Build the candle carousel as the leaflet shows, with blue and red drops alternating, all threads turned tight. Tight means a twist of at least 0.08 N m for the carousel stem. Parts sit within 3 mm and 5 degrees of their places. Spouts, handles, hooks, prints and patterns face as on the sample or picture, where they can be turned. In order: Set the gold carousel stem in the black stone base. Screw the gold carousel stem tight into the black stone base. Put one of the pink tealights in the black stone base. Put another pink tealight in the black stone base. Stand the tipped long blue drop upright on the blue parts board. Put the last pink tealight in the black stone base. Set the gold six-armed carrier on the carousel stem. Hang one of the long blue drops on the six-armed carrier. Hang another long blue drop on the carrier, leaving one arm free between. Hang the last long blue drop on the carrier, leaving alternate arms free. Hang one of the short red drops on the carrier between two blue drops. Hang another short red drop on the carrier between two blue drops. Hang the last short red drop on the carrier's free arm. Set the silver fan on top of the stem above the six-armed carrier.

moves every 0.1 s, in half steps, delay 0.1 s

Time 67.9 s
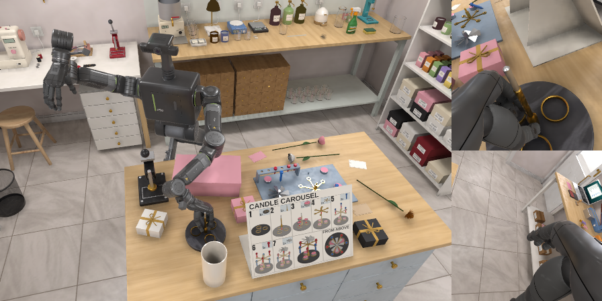C541 R348678527500600500479500402096t515488623i521606624m504606625r487607622l472604602e321686596 L486782451509593464403500477003t516468624i516442626m506456572r490459564l479461557e492738533

L506496503500554500500m500500497r500500497l500500498
L506496503500556500500i502513495m500500497l500500498
L505496502501556502500t499487496m500500497r499500497l500499498
L504496500501556502500e572494526
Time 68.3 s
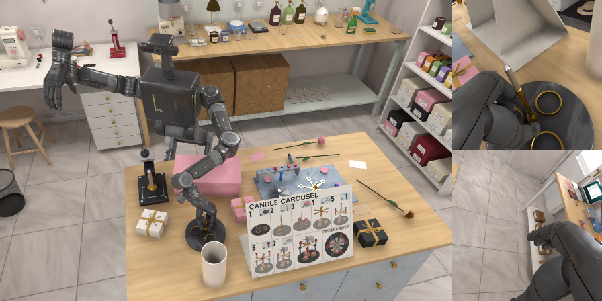C541 R348678527500600500479500402096t515488623i521606624m504606625r487607622l472604602e321686596 L487782451495593463401501515003t516467625i516442626m506456569r491459561l479460555e509740536

L505496497500556500500m500500497r500500497l500499498
L505496497498556501500
L505494497498556501500m500500497r500499497l500499498
L505494497500558500500
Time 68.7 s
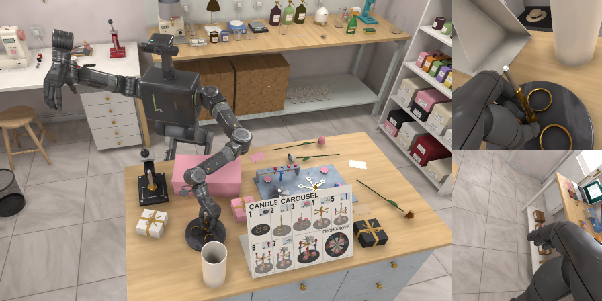C541 R348678527500600500479500402096t515488623i521606624m504606625r487607622l472604602e321686596 L487782451480593468415500553003t515467625i516442625m506456566r490459558l478459553e523740541

L504494495500556500500
L504494495498556501500m500499498r500499499l500499499
L503494496498556501500
L503494496500556500500
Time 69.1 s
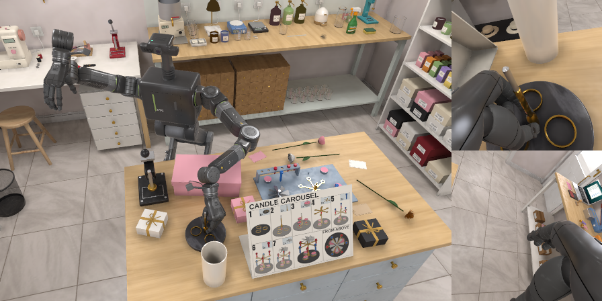C541 R348678527500600500479500402096t515488623i521606624m504606625r487607622l472604602e321686596 L487782450469593479443500582003t515467625i516442625m507455563r490458556l478458551e532740546

L502494495500556500500e515492510
L500494496498556501500
L499494498498556501500
L497496499500556500500
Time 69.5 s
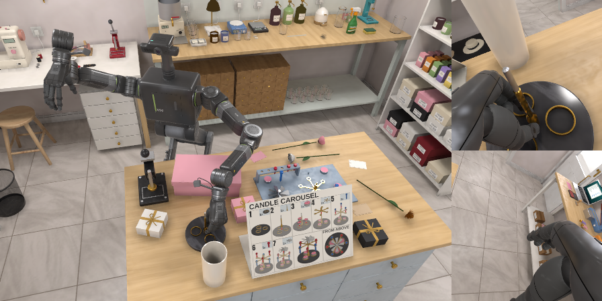C541 R348678527500600500479500402096t515488623i521606624m504606625r487607622l472604602e321686596 L487782450463593493480500598004t515468625i516442625m507455563r490458556l478458551e535740549

L497496499500556500500t501488496i502511496r500499499
L496496500500556500500t500492498i501507498
L496496500498550501500t500494498i501506498m500500501r500500501l501501501
L497498499498538501500t500493498i501507498m500501502
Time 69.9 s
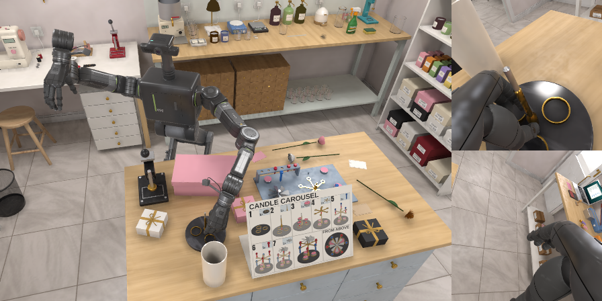C541 R348678527500600500479500402096t515488623i521606624m504606625r487607622l472604602e321686596 L487782449463593508519499598004t515467624i516442626m507455563r490457556l478458551e530741546

L498498501497524499500t500494498r500501502l501501502
L499496503499512498500m500501502
hold
Lr499500501
